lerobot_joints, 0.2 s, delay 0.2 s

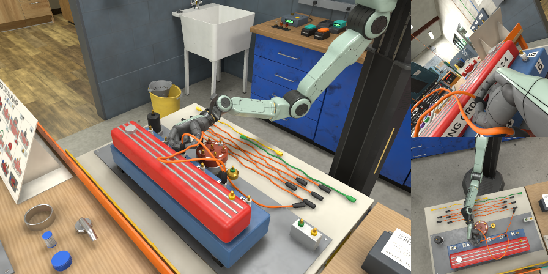R joints -2 32 73 45 -43 42, 857 193 964, 32 92 -24, 93 -36 -13, 1, tips 21 42 129, 25 69 132, 8 54 75, -14 52 67. Torso joints 569. Base. Camera 981 1009 1618, -20 -78 -59, -97 25 -1
{"j1.pos": -2.3, "j2.pos": 32.4, "j3.pos": 72.9, "j4.pos": 45.4, "j5.pos": -43.0, "j6.pos": 42.1, "grip.pos": 1, "thumb_x.pos": 20.7, "thumb_y.pos": 41.7, "thumb_z.pos": 128.7, "index_x.pos": 25.0, "index_y.pos": 69.2, "index_z.pos": 132.0, "middle_x.pos": 8.4, "middle_y.pos": 54.2, "middle_z.pos": 75.3, "ring_x.pos": -13.9, "ring_y.pos": 51.5, "ring_z.pos": 66.9, "t1.pos": 568.6, "forward.pos": 0.0, "left.pos": 0.0, "turn_left.pos": 0.0}

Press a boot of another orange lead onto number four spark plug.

{"j1.pos": -3.1, "j2.pos": 32.6, "j3.pos": 75.5, "j4.pos": 37.3, "j5.pos": -46.8, "j6.pos": 50.4, "grip.pos": 0, "thumb_x.pos": 26.9, "thumb_y.pos": 74.4, "thumb_z.pos": 107.1, "index_x.pos": 31.6, "index_y.pos": 36.3, "index_z.pos": 106.5, "middle_x.pos": 8.5, "middle_y.pos": 54.2, "middle_z.pos": 74.6, "ring_x.pos": -13.9, "ring_y.pos": 51.4, "ring_z.pos": 66.9, "t1.pos": 568.1, "forward.pos": -0.2, "left.pos": 0.0, "turn_left.pos": 0.0}
